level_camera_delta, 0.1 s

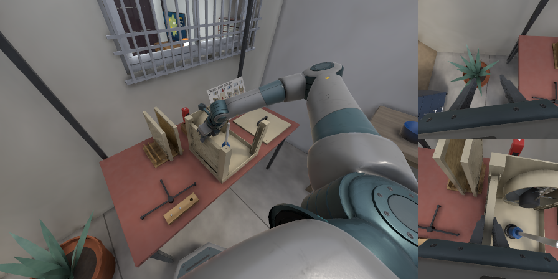R -27 549 535, -27 91 32, 77 0 64, 20. L -619 403 52, -33 91 26, 61 0 80, 69. Base. Camera 777, 0 72 69, 100 0 0

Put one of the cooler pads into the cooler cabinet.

R499501500500500500530 L500500500 B500500500
